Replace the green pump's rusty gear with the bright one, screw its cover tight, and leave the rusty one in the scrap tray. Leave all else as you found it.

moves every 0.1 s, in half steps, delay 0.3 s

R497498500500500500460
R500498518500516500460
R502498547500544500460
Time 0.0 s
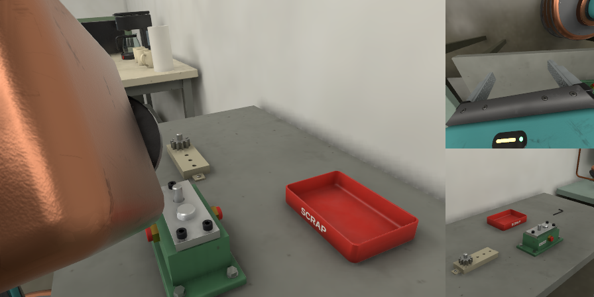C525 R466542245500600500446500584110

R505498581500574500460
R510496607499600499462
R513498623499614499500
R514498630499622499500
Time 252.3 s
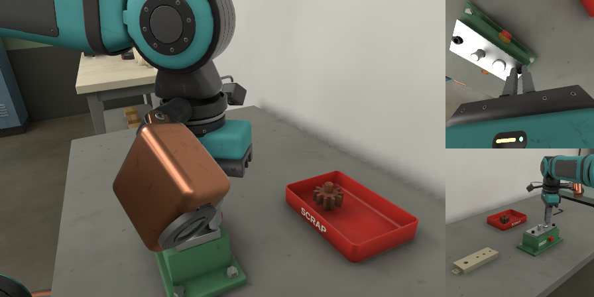C525 R492561327500600500592500461011

R497498500500642500500
R497498500500604500500
R497498500501562501500
hold
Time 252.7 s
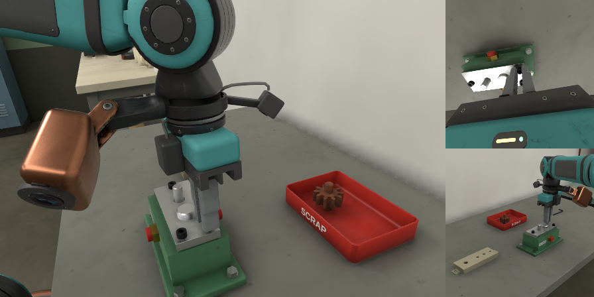C525 R492561327500600500535500407011

hold
hold
hold
R497498500500500500510
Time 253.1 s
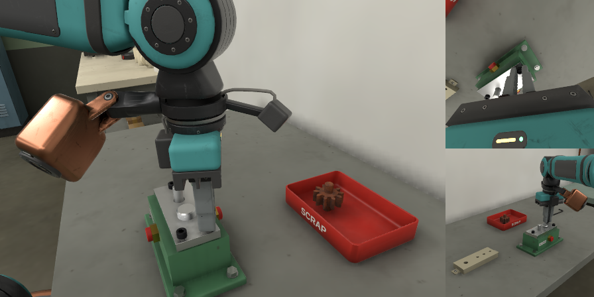C525 R492561327500600500500500400011

R497498500500500500508
hold
hold
R497496500500492500500
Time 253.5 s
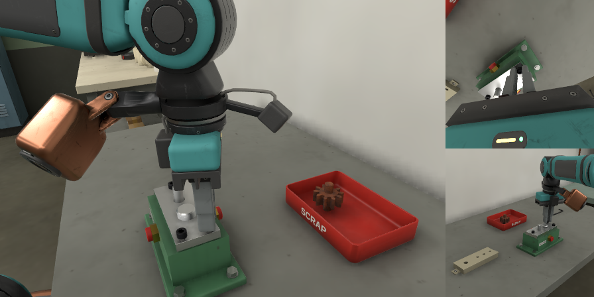C525 R492561327500600500500500400020

R497496500499454499500
R499496501499412499500
R499498501500378500500
R499498501500360500500
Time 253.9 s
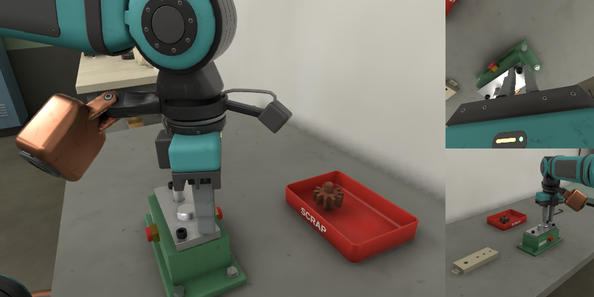C525 R492561326500600500502500400019

R497498500500354500500
R497498500500350500500
R497498500499350499500
R497498500500350497500
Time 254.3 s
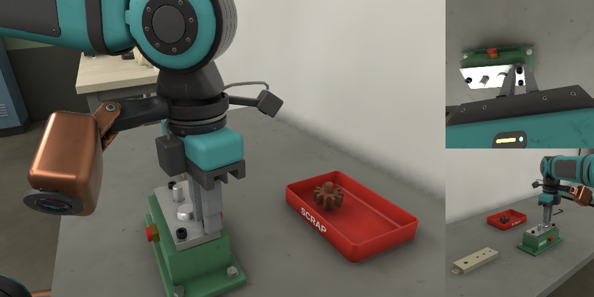C525 R492561327500600500560500420019

R497498500500350497500
R496496501501350499500
R499496501500350500500
R499496501500350500500
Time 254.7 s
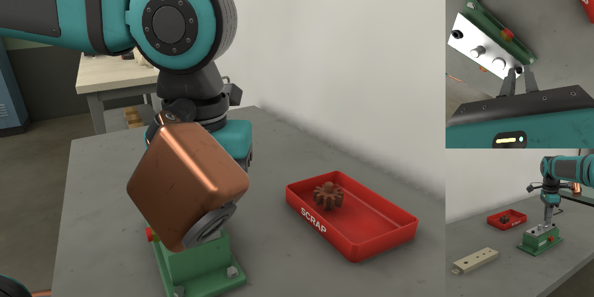C525 R492561326500600500599500488019

R499498501499350499500
R497498500501352499500
R496498501501352499500
R497498500501350499500
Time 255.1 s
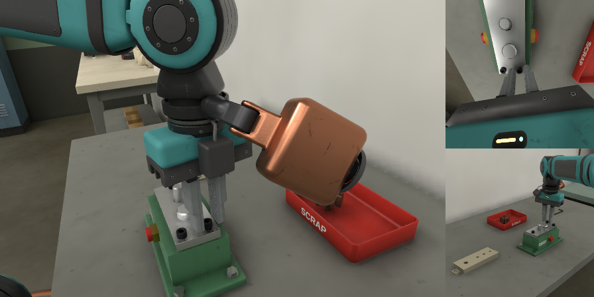C525 R492561327499600500577501563019

R497498500501350499500
R497498500501350499500
R497496500500350500500
R497496500500350500500
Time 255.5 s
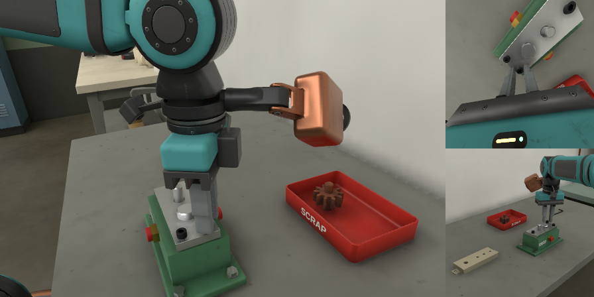C525 R492561327500600500508500600019

R497496500500350500500
R497498500501352501500
R497498500501352501500
R499498501501350501500
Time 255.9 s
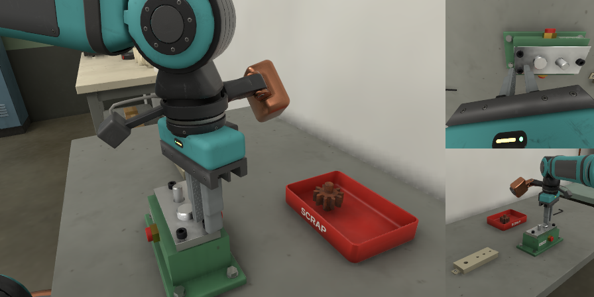C525 R492561326500600500434500575019

R499498501500350500500
R499498501500358500500
R497498500500396500500
R497498500500438500500
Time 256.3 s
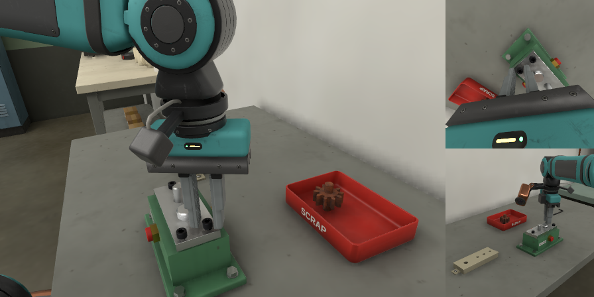C525 R492561326500600500400500504019

hold
R497498500499492501481
hold
R497496500500500500500
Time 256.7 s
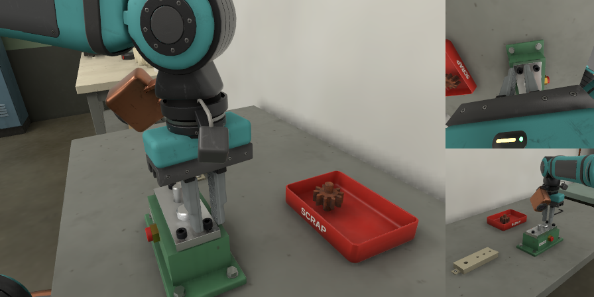C525 R492561326500600500412500452019

hold
R499496501500508500500
R499496501500544500500
R499496501500588500500
R499496501500622500500
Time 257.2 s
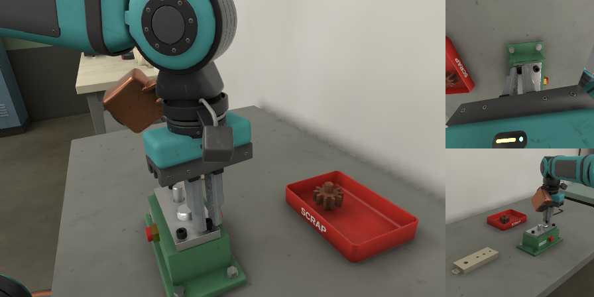C525 R492561326500600500413500450011

R499498501500640500500
R499498501499646499500
R499496501499648499500
R499496501500650497500
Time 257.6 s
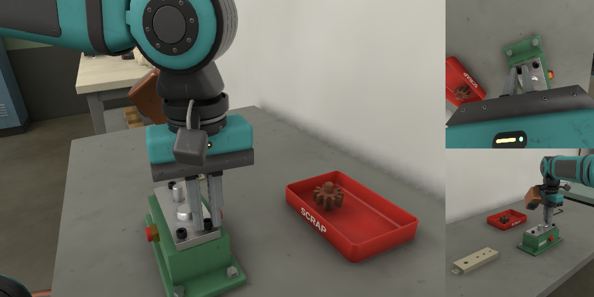C525 R492561326499600500401499483011

R499498501500650497500
R499498501500650497500
R499498501499650499500
R500498500499650499500
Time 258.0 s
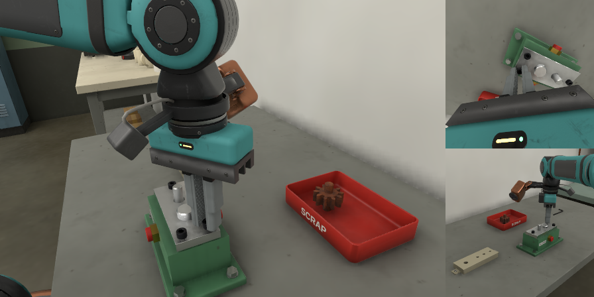C525 R492561326499600500419499558011

R500498500499650499500
R500498500499650499500
R500498500499650499500
R500498500497650500500
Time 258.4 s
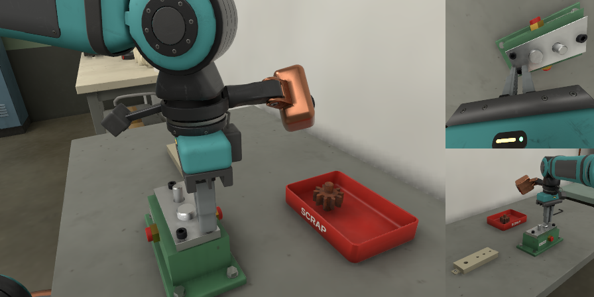C525 R492561327499600501486499599011

R500496500497648500500
R499496499497648500500
R499496499497648500500
R499496499497650500500
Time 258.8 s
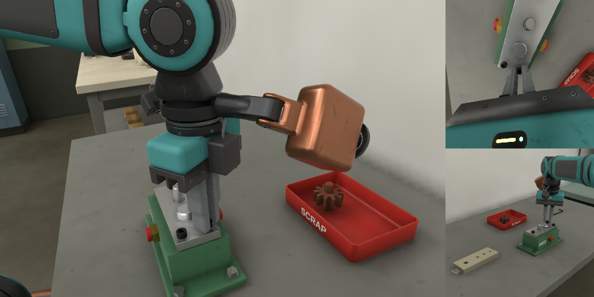C525 R492561327500600501562499578011

R499498499499650501500
R499498499500650500500
R499498499500650500500
R499498499500650500500
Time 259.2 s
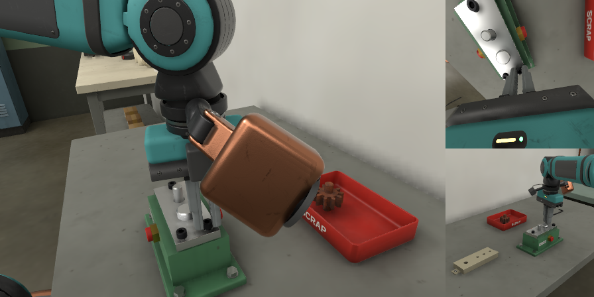C525 R492561327500600500599500510011

R497498500499650501500
R497498500499650501500
R497496500500642500500
R497496500500604500500
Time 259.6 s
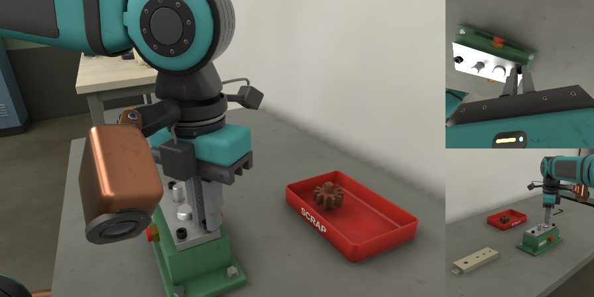C525 R492561327500600500576500435011

R497496500500562500500
hold
hold
hold
